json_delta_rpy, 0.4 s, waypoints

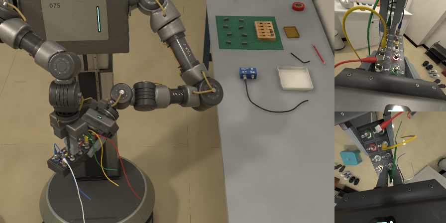R 576 -5 279, 0 0 -100, 69 73 0, 13. L 519 17 228, 68 -61 -40, -67 -75 0, 70. Camera 1764 173 1424, -76 7 -65, 8 100 1

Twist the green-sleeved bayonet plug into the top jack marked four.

{"right": {"position": {"x": 2.4, "y": -2.8, "z": -1.4}, "rotation": {"roll": 0.0, "pitch": 0.0, "yaw": -4.0}, "grip": 0.00}, "left": {"position": {"x": -0.6, "y": 0.2, "z": 1.7}, "rotation": {"roll": -0.2, "pitch": -0.3, "yaw": 0.0}, "grip": 0.54}}
